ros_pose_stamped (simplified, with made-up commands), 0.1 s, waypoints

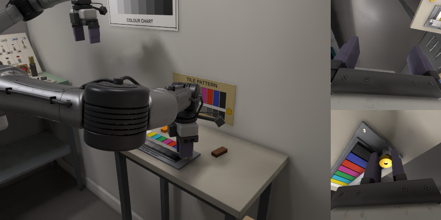R 434 -495 44, -1 0 -100, -58 -82 0, 23. L 449 -12 331, 0 0 -100, 0 -100 0, 94. Base. Camera -92 -922 464, 67 63 -39, 68 -73 -3
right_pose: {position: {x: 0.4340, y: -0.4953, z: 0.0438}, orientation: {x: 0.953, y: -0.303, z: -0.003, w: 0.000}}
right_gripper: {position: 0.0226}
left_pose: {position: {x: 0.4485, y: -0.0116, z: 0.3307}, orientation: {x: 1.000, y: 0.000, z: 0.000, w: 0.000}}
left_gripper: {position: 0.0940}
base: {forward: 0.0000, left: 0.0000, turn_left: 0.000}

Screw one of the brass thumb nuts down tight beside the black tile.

right_pose: {position: {x: 0.4338, y: -0.4946, z: 0.0439}, orientation: {x: 0.739, y: -0.674, z: -0.003, w: 0.004}}
right_gripper: {position: 0.0114}
left_pose: {position: {x: 0.4486, y: -0.0115, z: 0.3311}, orientation: {x: 1.000, y: 0.000, z: 0.000, w: 0.000}}
base: {forward: 0.0006, left: 0.0000, turn_left: 0.000}
